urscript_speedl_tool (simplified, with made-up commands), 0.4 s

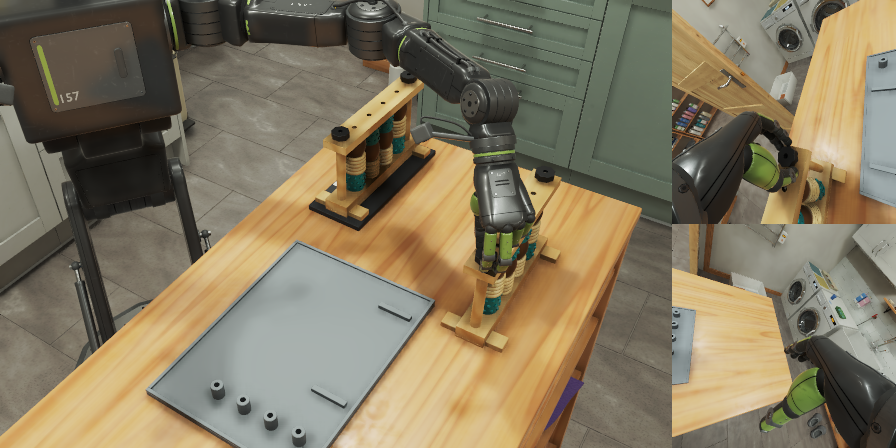R -440 597 609, 0 100 0, 34 0 -94, 96, tips 15 -12 123, 21 106 124, 4 106 125, -13 107 122, -28 104 102. L 207 755 787, 0 100 -1, -15 1 99, 32, tips 15 -22 125, 24 -69 125, 6 -69 126, -10 -43 56, -22 -42 51. Base. Camera 938, -1 66 75, 100 2 0

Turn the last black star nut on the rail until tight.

right: speedl(in_tool([0.001, -0.001, -0.001, 0.00, 0.00, 0.00]), a=5)
right: rq_move(0)
right: set_thumb([0.000, 0.000, 0.000])
right: set_index([0.000, 0.000, 0.000])
right: set_middle([0.000, 0.000, 0.000])
right: set_ring([0.000, 0.000, 0.000])
right: set_little([0.000, 0.000, 0.000])
left: speedl(in_tool([-0.001, 0.000, 0.000, -0.01, 0.00, -1.43]), a=5)
left: rq_move(139)
left: set_thumb([-0.001, 0.002, 0.000])
left: set_index([0.000, -0.008, 0.000])
left: set_middle([0.000, -0.008, 0.000])
left: set_ring([0.000, 0.004, 0.013])
left: set_little([0.000, 0.004, 0.014])
set_base([0.000, 0.000, 0.000])
